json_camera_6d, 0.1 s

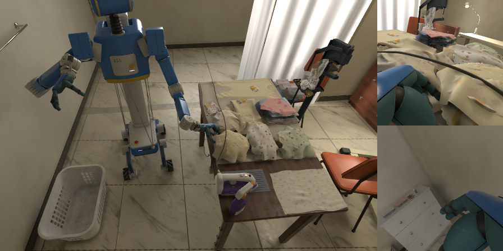R -536 -114 961, 64 75 -19, -75 55 -37, 96, tips 15 -12 123, 21 106 124, 4 106 125. L 177 80 1329, 59 81 9, -67 54 -51, 32, tips 15 -14 124, 15 -79 125, 6 -44 75. Base. Camera 1837, 0 -69 -73
{"right": {"position": [-0.536, -0.114, 0.961], "rotation": [0.172, -0.384, -0.907, -0.751, 0.546, -0.373], "gripper": 0.096, "thumb": [0.015, -0.012, 0.123], "index": [0.021, 0.106, 0.124], "middle": [0.004, 0.106, 0.125]}, "left": {"position": [0.177, 0.080, 1.329], "rotation": [0.460, -0.241, -0.855, -0.667, 0.541, -0.512], "gripper": 0.032, "thumb": [0.015, -0.014, 0.124], "index": [0.015, -0.079, 0.125], "middle": [0.006, -0.044, 0.075]}, "base": [0.000, 0.000, 0.000]}

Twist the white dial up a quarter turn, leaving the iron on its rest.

{"right": {"position": [-0.537, -0.114, 0.961], "rotation": [0.173, -0.384, -0.907, -0.751, 0.545, -0.374], "gripper": 0.096, "thumb": [0.015, -0.012, 0.123], "index": [0.021, 0.106, 0.124], "middle": [0.004, 0.106, 0.125]}, "left": {"position": [0.172, 0.077, 1.331], "rotation": [0.459, -0.241, -0.855, -0.668, 0.541, -0.511], "gripper": 0.032, "thumb": [0.015, -0.014, 0.124], "index": [0.015, -0.079, 0.125], "middle": [0.006, -0.043, 0.074]}, "base": [0.000, 0.000, 0.000]}
